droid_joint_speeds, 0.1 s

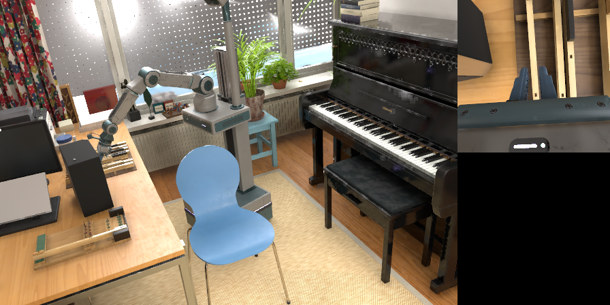R joints -6 62 -11 73 3 15 16, 798 -37 83, 49 -13 -86, -26 -96 -1, 16. Torso joints 543. Base. Camera 1329 2053 1039, -51 -74 -44, -79 61 -12

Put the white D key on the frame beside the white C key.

[-0.02, 0.13, -0.01, -0.06, 0.01, -0.06, 0.03, 0.85, 0.000, 0.000, 0.000, 0.00]
